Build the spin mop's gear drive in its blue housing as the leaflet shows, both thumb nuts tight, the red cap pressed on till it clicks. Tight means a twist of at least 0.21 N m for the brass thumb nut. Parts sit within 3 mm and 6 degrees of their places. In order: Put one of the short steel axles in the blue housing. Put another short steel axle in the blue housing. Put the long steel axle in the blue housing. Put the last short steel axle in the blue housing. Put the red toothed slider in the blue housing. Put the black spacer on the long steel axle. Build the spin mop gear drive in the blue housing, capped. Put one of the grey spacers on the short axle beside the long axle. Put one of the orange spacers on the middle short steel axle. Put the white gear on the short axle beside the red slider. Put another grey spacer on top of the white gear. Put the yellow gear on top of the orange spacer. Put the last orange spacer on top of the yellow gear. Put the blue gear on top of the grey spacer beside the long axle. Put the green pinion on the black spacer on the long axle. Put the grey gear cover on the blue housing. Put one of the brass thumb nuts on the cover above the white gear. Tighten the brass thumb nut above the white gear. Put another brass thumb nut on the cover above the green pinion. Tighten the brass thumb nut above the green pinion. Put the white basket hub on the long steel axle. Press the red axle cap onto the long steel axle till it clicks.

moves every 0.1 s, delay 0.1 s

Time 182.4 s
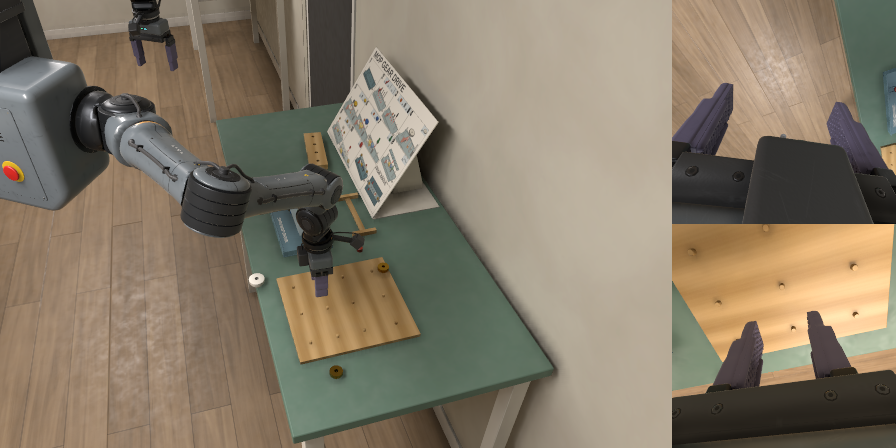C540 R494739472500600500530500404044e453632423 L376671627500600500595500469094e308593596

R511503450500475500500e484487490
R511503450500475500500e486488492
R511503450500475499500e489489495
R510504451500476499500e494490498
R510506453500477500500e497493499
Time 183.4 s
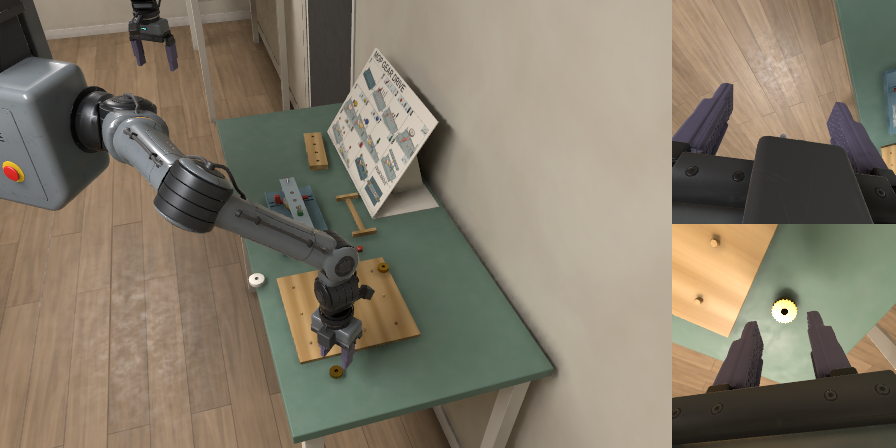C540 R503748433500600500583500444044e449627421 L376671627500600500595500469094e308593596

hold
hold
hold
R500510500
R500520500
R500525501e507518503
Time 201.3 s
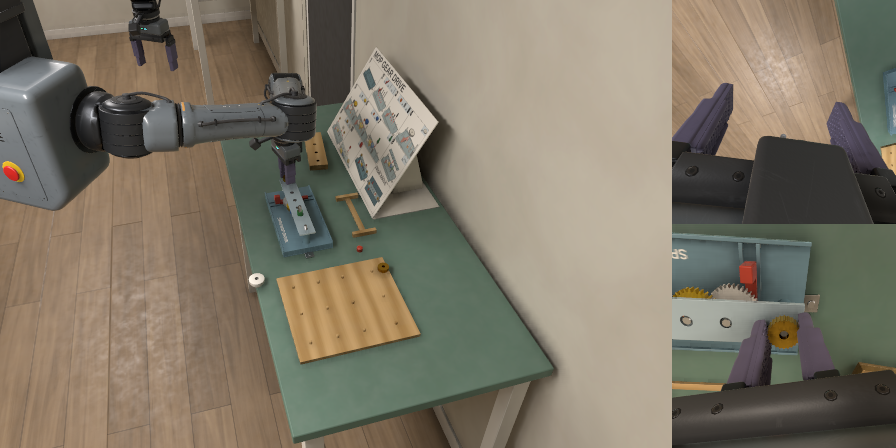C540 R467743590500600499453500588028e480652522 L376671627500600500595500469094e308593596

hold
hold
hold
hold
R500499500500478500500
R500499500500455500500
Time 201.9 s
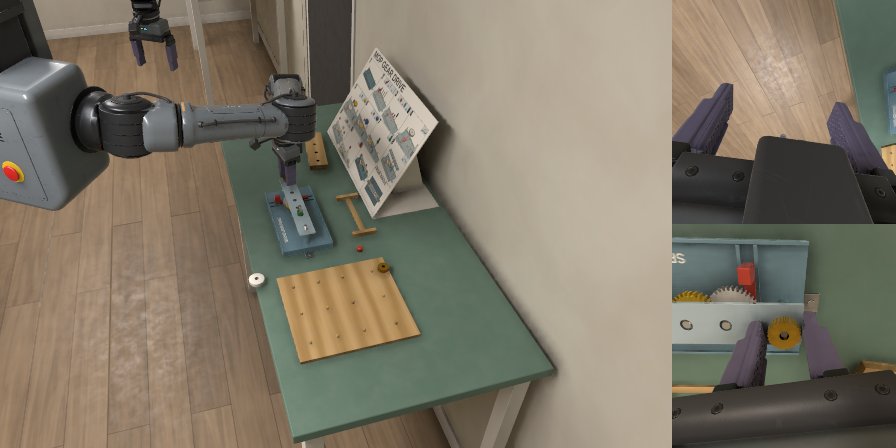C540 R467743590500600500441500581037e480651522 L376671627500600500595500469094e308593596

R500500500500448500500
R500501500500448500500e500492503
R500500500500447500500
R500499500500447499500
R500500500500448499500
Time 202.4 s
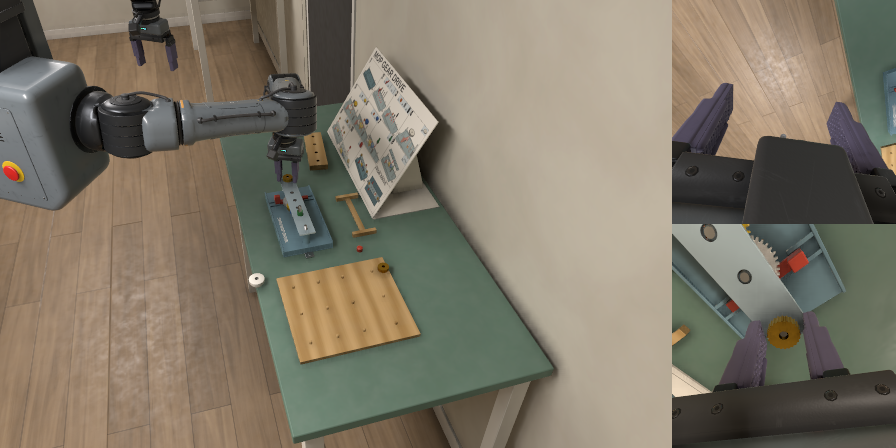C540 R467743589500600500400500494037e480648523 L376671627500600500595500469094e308593596

R500500501500448500500
R500500500500447500500e500492503
R500500500500447500500
R500500500500448499500
R500500500500448499500
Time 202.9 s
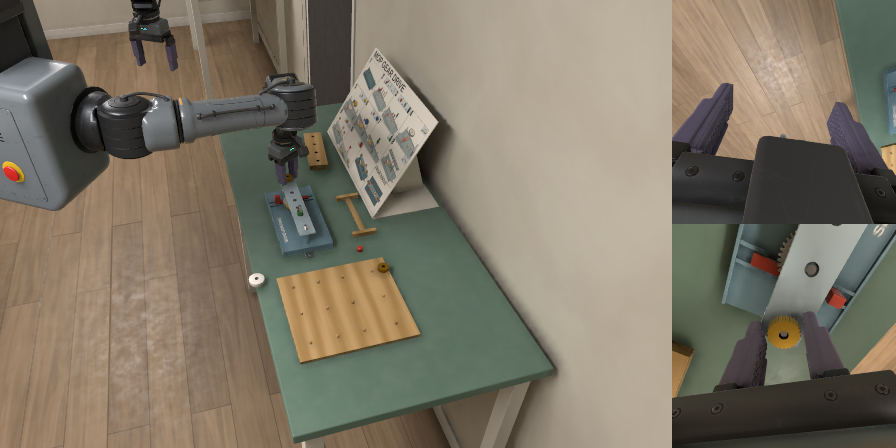C540 R467743590501600500452500412037e480645524 L376671627500600500595500469094e308593596

R500500500500448500500e500493501
R500500500500447500500
R500500500500447500500
R500500500500448500500e499491502
R500500500500448500500
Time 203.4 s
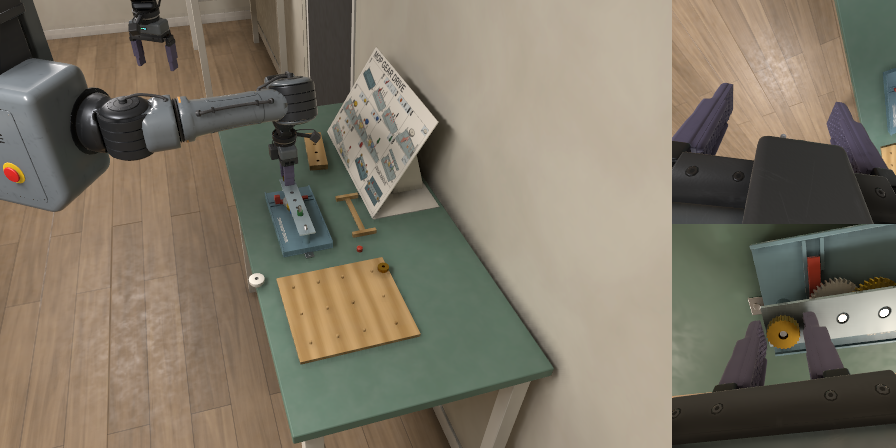C540 R467743590500600500549500413037e479641525 L376671627500600500595500469094e308593596

R500500500500448500500
R500500500500448500500
R500500500500447500500e500492503
R500500501500447500500
R500500500500448500500
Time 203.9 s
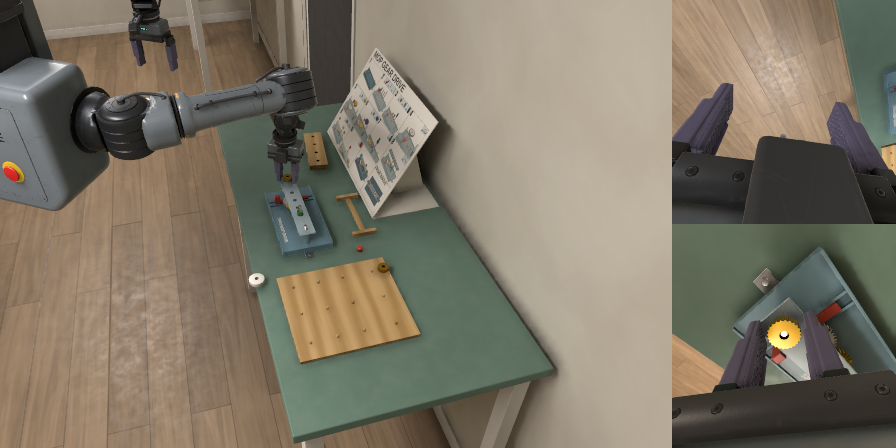C540 R467743590500600500600500495037e479637527 L376671627500600500595500469094e308593596

R500500500501448500500e498490503
R500500499501447500500e499495501
R500499500500447500500
R500500500500451500463e500500500
R500500500500470500500
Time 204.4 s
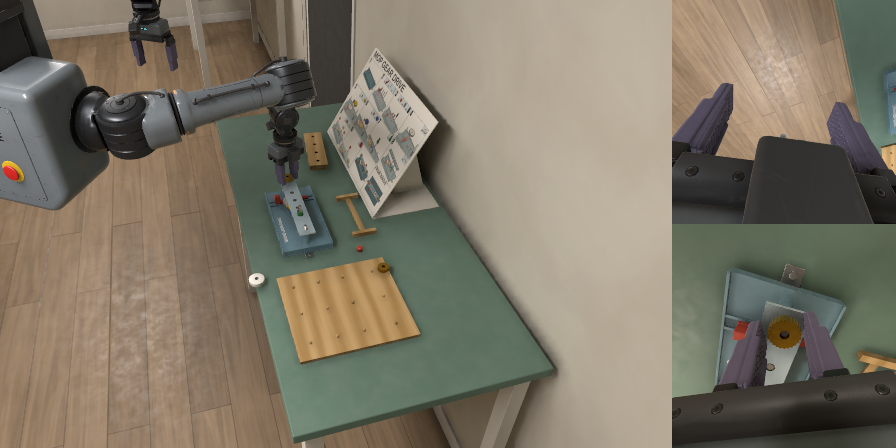C540 R467743590499600500559500581037e478635528 L376671627500600500595500469094e308593596

R500500499
R500499500500499500500
hold
hold
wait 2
R500500500500522500500
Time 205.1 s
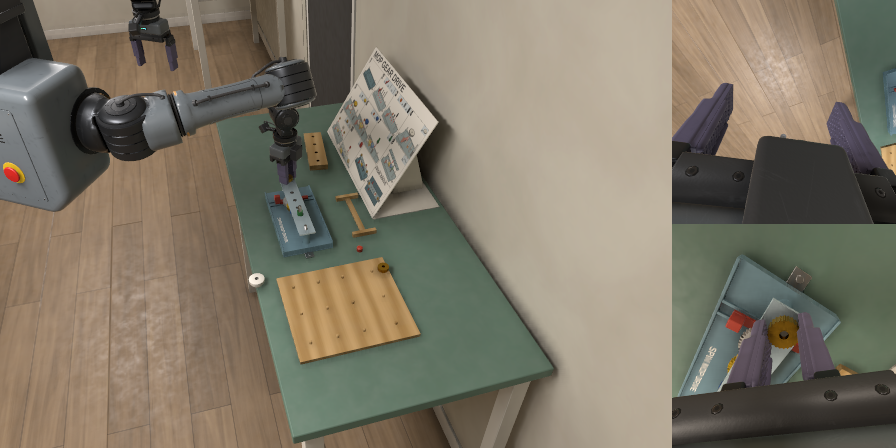C540 R467743590499600500552500586028e478635528 L376671627500600500595500469094e308594596

R500501500500545500500
R500501500500553500500
R500501500500553500500
R500501500500553500500
R500501500500553500500
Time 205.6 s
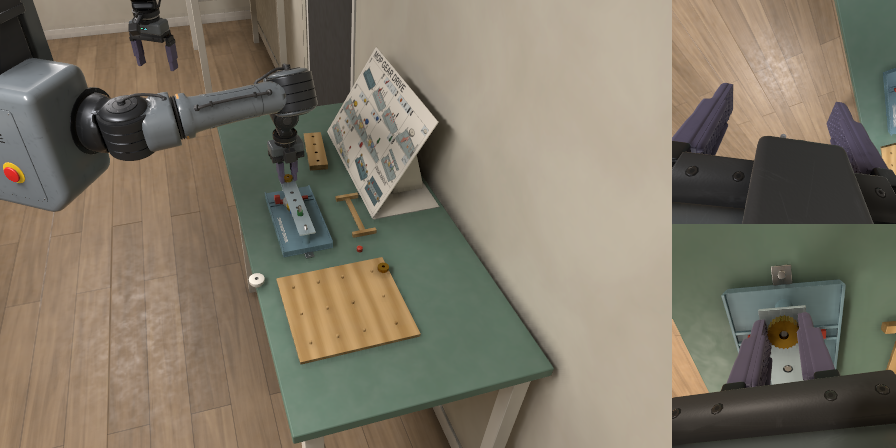C540 R467743590500600501598500518028e479640525 L376671627500600500595500469094e308594596

R500501500500553500500e500504498
R500501500500553500500
R500501500500553500500
R500501500500553500500
R500501500500553501500
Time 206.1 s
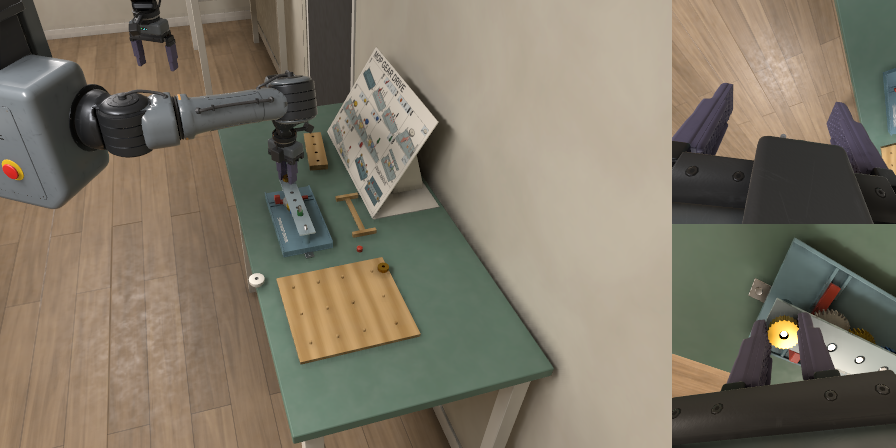C540 R467743590501600500567500425028e479643524 L376671627500600500595500469094e308593597

R500501500500553501500
R500501500500553500500e500505500
R500501500500553500500
R500501500500553500500
R500501500500553500500
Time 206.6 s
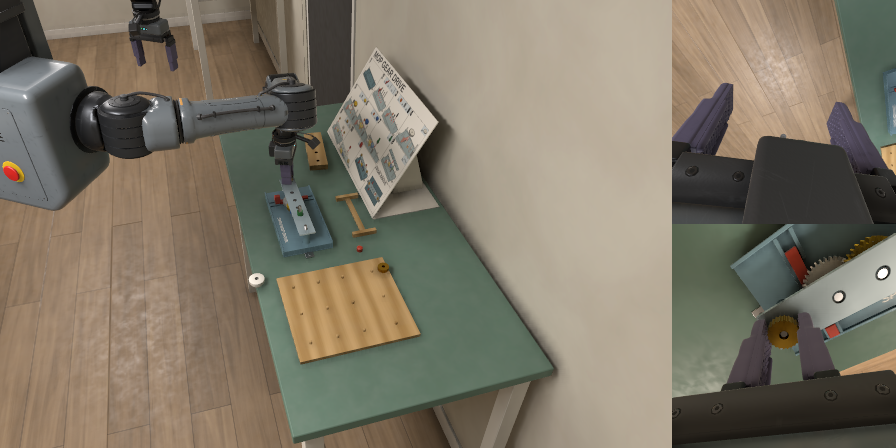C540 R467743590501600500471500404028e480647523 L376671627500600500595500469094e308593596

R500501500500553500500e500505497
R500501500500553500500
R500501500500553500500
R500501500500553500500e500504498
R500501500500553500500
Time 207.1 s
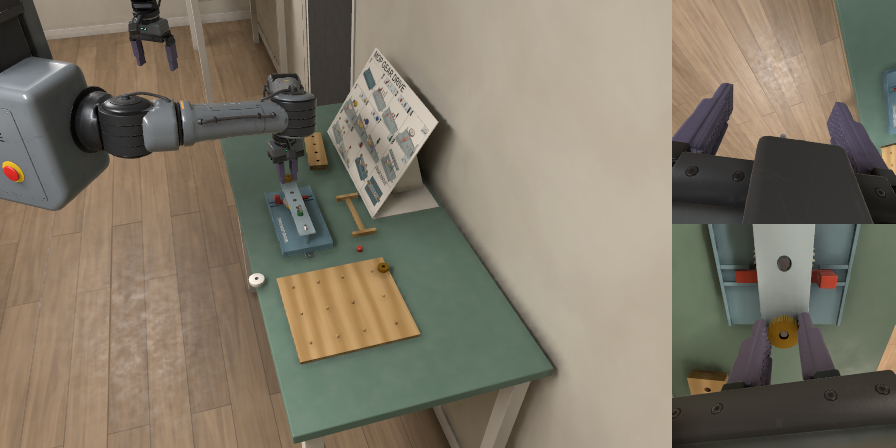C540 R467743590500600499403500474028e479650523 L376671627500600500595500469094e308593596

R500501500500553500500e500498500
R500501500501553500500
R500501500501553500500
R500501500500553500500e500504498
R500501500500550500510
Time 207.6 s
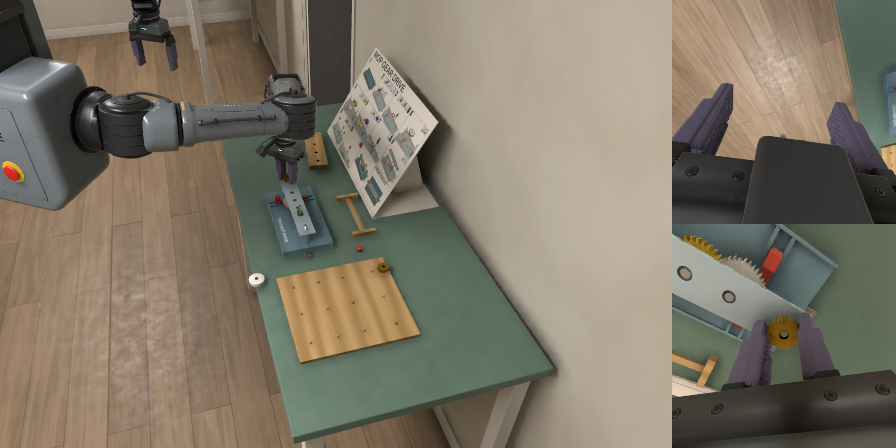C540 R467743590500600500427500569028e479651522 L376671627500600500595500469094e308593596

R500501500500531500509
hold
R500501500500501500500
hold
hold
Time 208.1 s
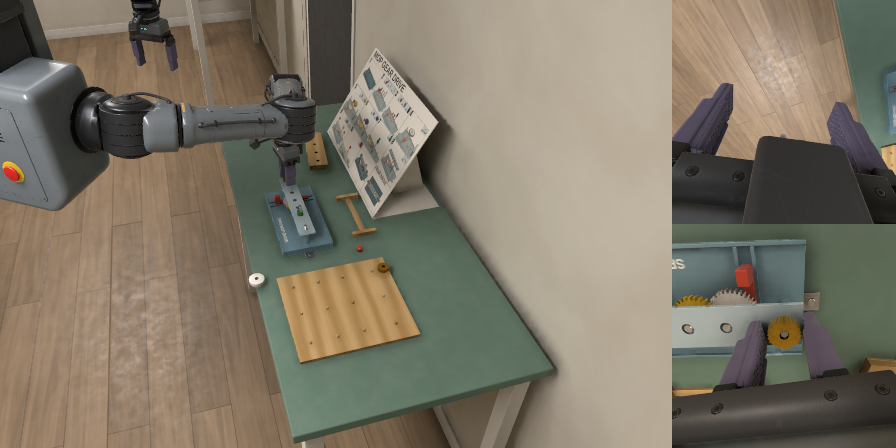C540 R467744590500600499458501591037e479652522 L376671627500600500595500469094e308593596

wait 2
R500499500500476500500
R500499500500453500500
R500500500500446500500e500493503
R500500500500445500500
R500500500500444500500
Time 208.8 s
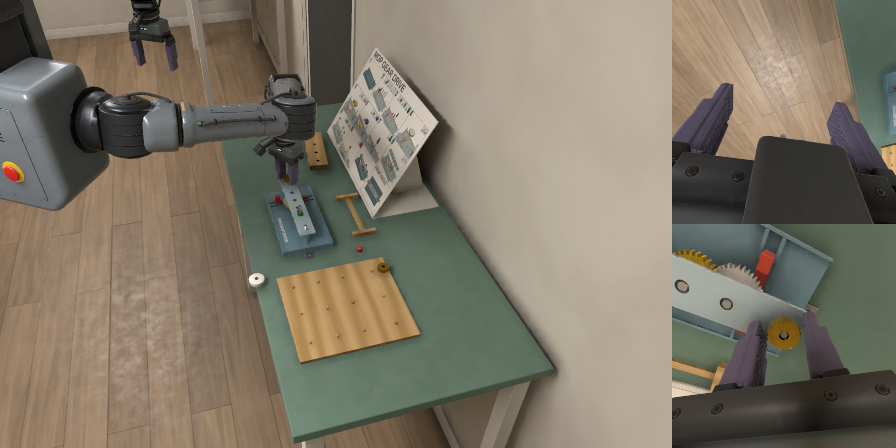C540 R467743590500600499411500545037e479650523 L376671627500600500595500469094e308593596

R500500500500444500500
R500500500500444500500e500493503
R500500500500445500500
R500500500500445500500
R500500500500444500500e500491502
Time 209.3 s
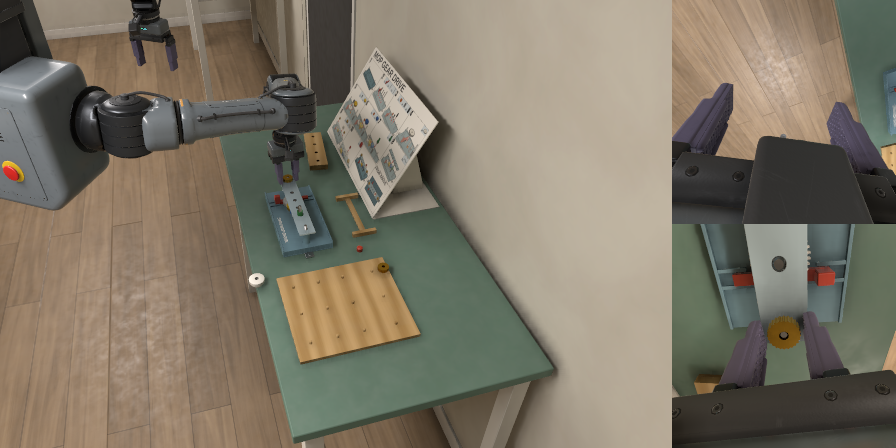C540 R467744590500600500418500443037e480647524 L376671627500600500595500469094e308593596

R500500501500444500500
R500499500500445499500
R500500500500445500500
R500500500500445500500e500493502
R500500500501445500500
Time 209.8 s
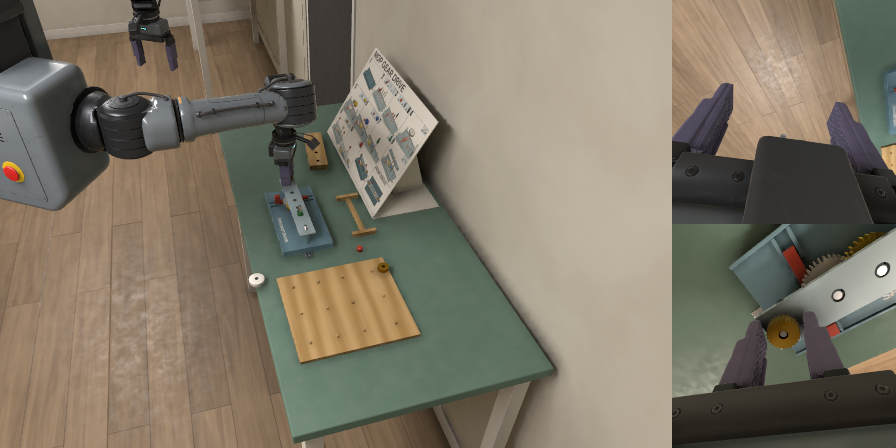C540 R467744590500600500510500401037e479643525 L376671627500600500595500469094e308594596

R500500500500444500500
R501500500500444500500e498490503
R500500501500445500500
R500500500500445500500
R499500499500444500500
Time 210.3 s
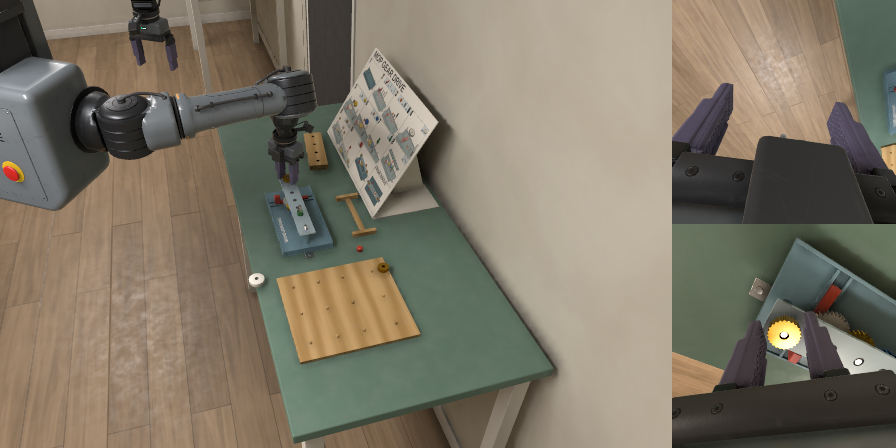C540 R467744590500600500592500461037e479638526 L376671627500600500595500469094e308593596

R500499500501444500500e499489502
R500500500501445500500
R500500500500445500500e500496501
R500500499500448500463
R500500500500468500500
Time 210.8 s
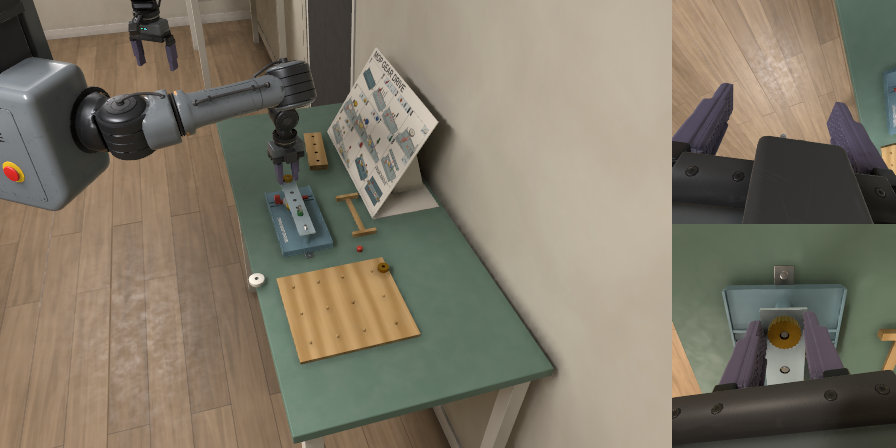C540 R467743590499600500579500561037e478635527 L376671627500600500595500469094e308593596

hold
R500500500500499500500
hold
hold
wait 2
R500500500500524500500
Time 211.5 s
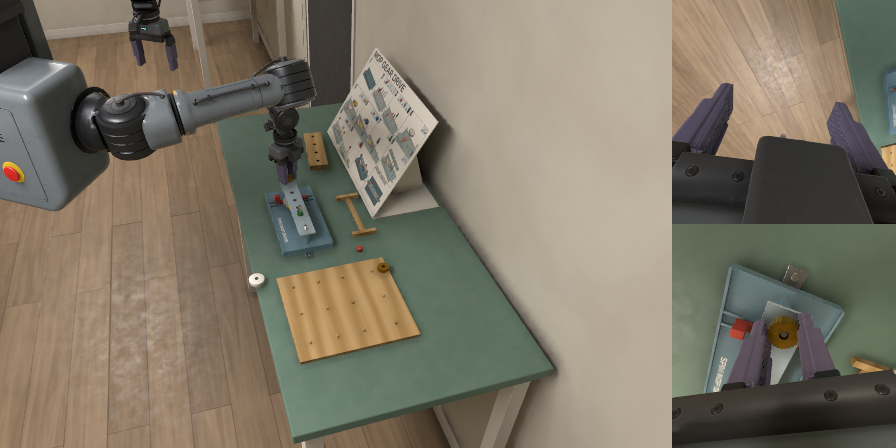C540 R467743590499600500566500575028e478634528 L376671627500600500595500469094e308593596

R500500500500547500500
R500500500500554500500
R500500500500555500500
R500500500500555500500
R500500500500555500500
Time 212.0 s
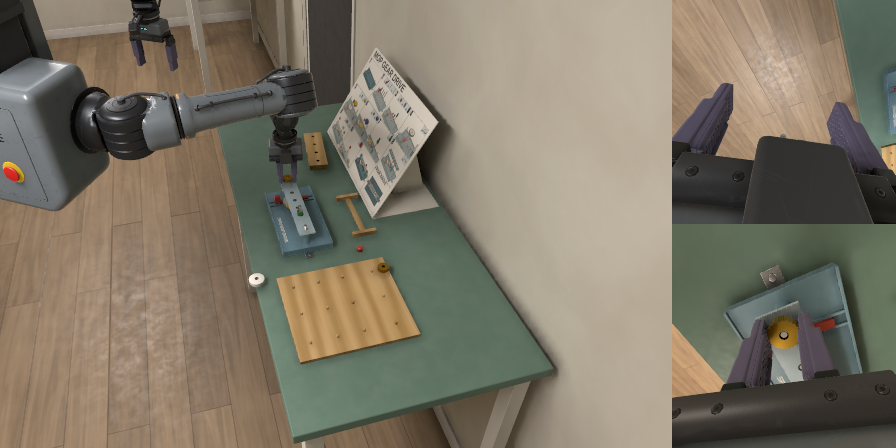C540 R467743590500600501599500486028e479640525 L376671627500600500595500469094e308593596

R500500500500556500500e501507499
R500500500500556501500
R500500500500555501500
R500500500500555500500e500505497
R500500500500555500500
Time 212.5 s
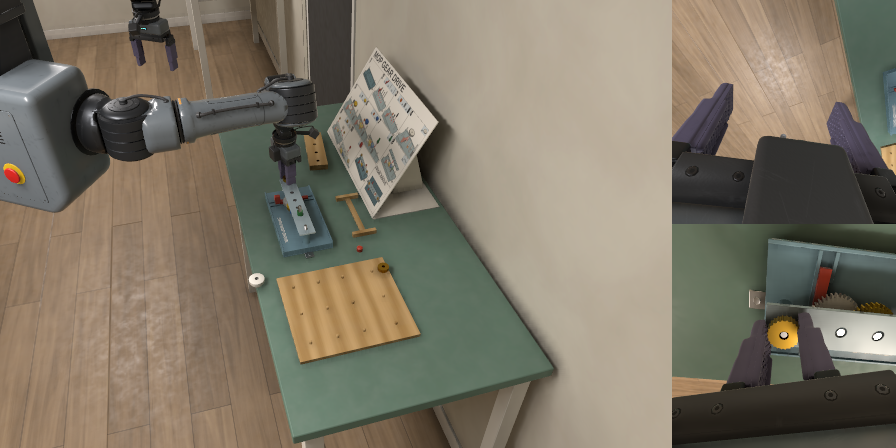C540 R467744590501600500536500407028e480644524 L376671627500600500595500469094e308593596

R500500500500555500500
R500500500500555500500
R500500500500555500500e500505498
R500500500501555500500
R500500500501556500500
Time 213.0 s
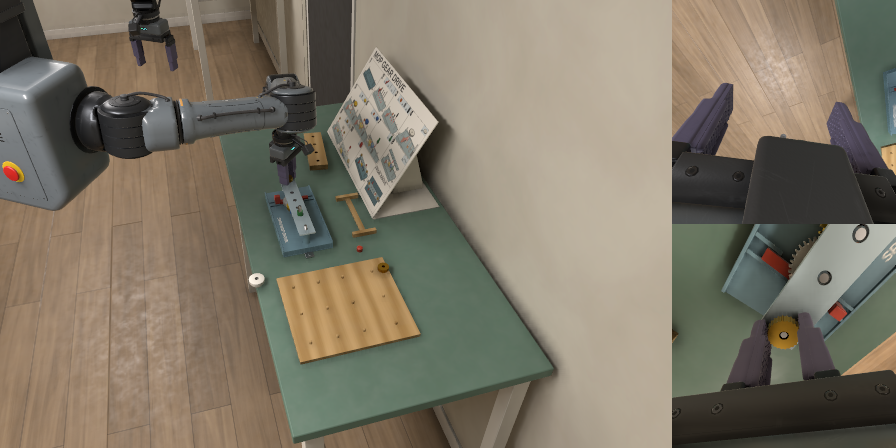C540 R467744590501600500436500423028e480648523 L376671627500600500595500469094e308593596

R500500500500556500500
R500500500500555500500e500503498
R500500500500555500500
R500500500500555500500
R500500500500555500500e500499499
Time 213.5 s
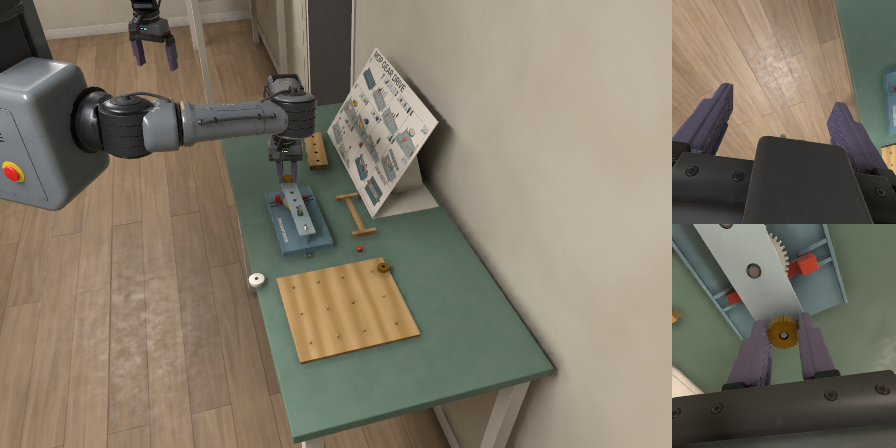C540 R467744590500600499402500519028e479651523 L376671627500600500595500469094e308593596

R500500500500555500500
R500500500501555500500
R500500500501552500510e501503497
R500500500500532501509
R500500500500511501500
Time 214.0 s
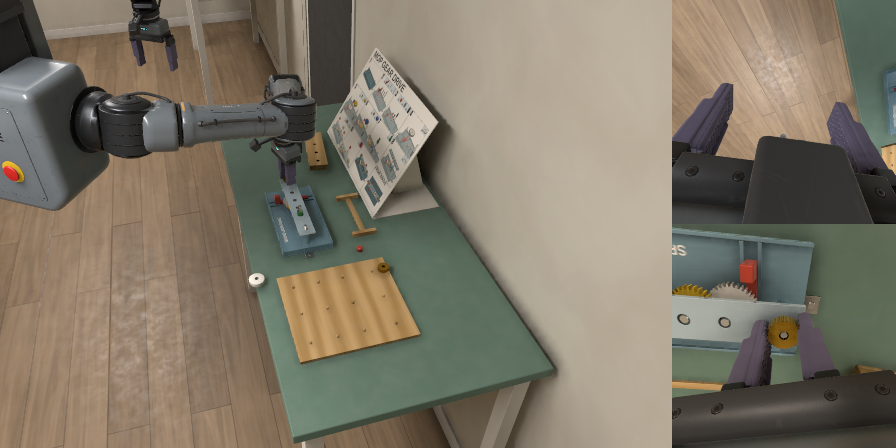C540 R467744590500600499454501589028e479652523 L376671627500600500595500469094e308593596

hold
hold
hold
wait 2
R500500500500477500500
R500500500500455500500
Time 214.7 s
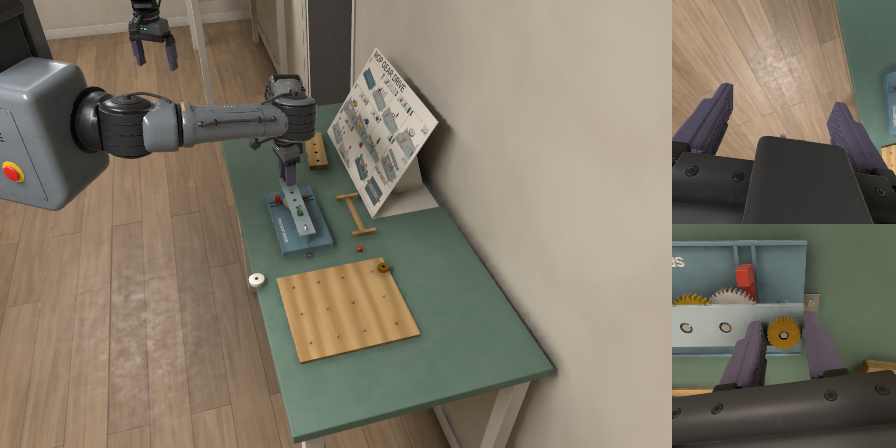C540 R467744590499600499451500587037e479651522 L376671627500600500595500469094e308593596

R500500500500449500500
R499500500500449500500e500493502
R499500500500448500500
R500500500500448500500
R500500500500448500500
